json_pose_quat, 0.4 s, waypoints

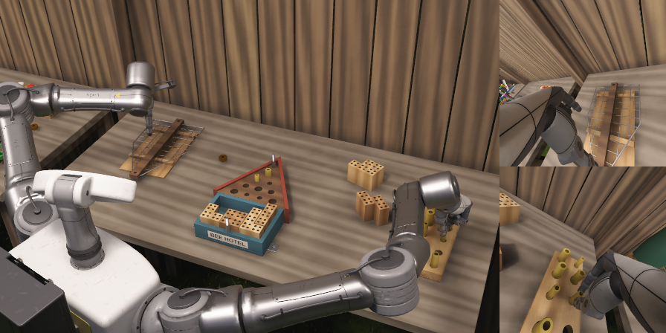R 800 -461 68, 0 0 -100, 99 -11 0, 0, tips 17 38 134, 18 61 135, 7 47 76, -11 44 67. L 620 432 173, 0 0 -100, -48 -88 1, 66, tips 9 5 134, 16 -107 136, 7 -47 80, -11 -44 71. Base. Camera -431 -839 1188, 62 51 -60, 61 -79 -4
{"right": {"position": [0.800, -0.461, 0.068], "rotation": [0.001, -0.745, -0.667, 0.001], "gripper": 0.000, "thumb": [0.017, 0.038, 0.134], "index": [0.018, 0.061, 0.135], "middle": [0.007, 0.047, 0.076], "ring": [-0.011, 0.044, 0.067]}, "left": {"position": [0.620, 0.432, 0.173], "rotation": [0.002, 0.968, -0.250, -0.001], "gripper": 0.066, "thumb": [0.009, 0.005, 0.134], "index": [0.016, -0.107, 0.136], "middle": [0.007, -0.047, 0.080], "ring": [-0.011, -0.044, 0.071]}, "base": [0.000, 0.000, 0.000]}

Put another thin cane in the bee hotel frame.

{"right": {"position": [0.797, -0.442, 0.138], "rotation": [0.001, -0.743, -0.669, 0.000], "thumb": [0.018, 0.052, 0.129], "index": [0.020, 0.047, 0.130], "middle": [0.007, 0.047, 0.071], "ring": [-0.011, 0.045, 0.062]}, "left": {"rotation": [0.003, 0.968, -0.250, -0.001], "thumb": [0.009, 0.006, 0.134], "index": [0.017, -0.107, 0.136], "ring": [-0.011, -0.044, 0.072]}}
